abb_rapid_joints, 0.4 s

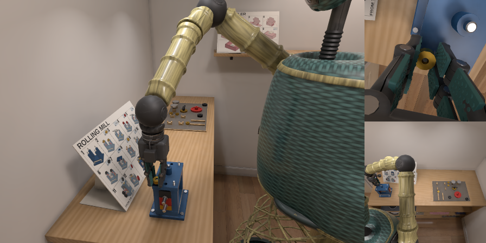R joints 130 -18 69 101 128 56 165, 411 383 169, 0 0 -100, -91 -42 0, 21. Torso joints 656. Base. Camera 43 771 624, 51 -74 -44, -83 -56 -1
MoveAbsJ [129.5,-18.3,69.5,100.6,127.8,56.0,164.9], vmax, fine, tool0;
g_MoveTo 20.8;
Set_torso [655.9];
Set_base [0.0,0.0,0.0];

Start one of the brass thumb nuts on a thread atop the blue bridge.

MoveAbsJ [129.5,-18.3,69.5,100.6,127.8,55.9,165.0], vmax, fine, tool0;
g_MoveTo 34.9;
